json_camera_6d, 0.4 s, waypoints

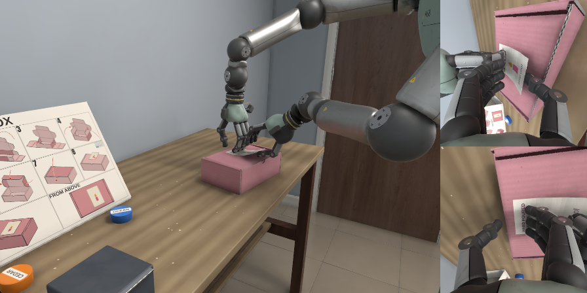R 41 -7 1091, -5 95 32, 76 24 -61, 41, tips 0 -29 145, 23 28 147, 0 29 147, -23 29 147. L 118 -1 1025, -59 48 65, 51 84 -17, 32, tips 0 26 145, 23 -24 147, 0 -24 147, -23 -24 147. Base. Camera 423, 2 -95 -30
{"right": {"position": [0.041, -0.007, 1.091], "rotation": [0.654, -0.213, 0.726, 0.755, 0.241, -0.609], "gripper": 0.041, "thumb": [0.000, -0.029, 0.145], "index": [0.023, 0.028, 0.147], "middle": [0.000, 0.029, 0.147], "ring": [-0.023, 0.029, 0.147]}, "left": {"position": [0.118, -0.001, 1.025], "rotation": [0.631, -0.231, 0.740, 0.508, 0.845, -0.170], "gripper": 0.032, "thumb": [0.000, 0.026, 0.145], "index": [0.023, -0.024, 0.147], "middle": [0.000, -0.024, 0.147], "ring": [-0.023, -0.024, 0.147]}, "base": [0.000, 0.000, 0.000]}

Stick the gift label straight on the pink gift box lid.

{"right": {"position": [0.043, 0.001, 1.093], "rotation": [0.654, -0.214, 0.726, 0.755, 0.240, -0.610], "gripper": 0.045, "thumb": [0.000, -0.029, 0.145], "index": [0.023, 0.036, 0.149], "middle": [0.000, 0.032, 0.148], "ring": [-0.023, 0.028, 0.147]}, "left": {"position": [0.123, 0.001, 1.021], "rotation": [0.631, -0.231, 0.741, 0.564, 0.792, -0.234], "gripper": 0.032, "thumb": [0.000, 0.026, 0.145], "index": [0.023, -0.023, 0.147], "middle": [0.000, -0.024, 0.147], "ring": [-0.023, -0.024, 0.147]}, "base": [0.000, 0.000, 0.000]}
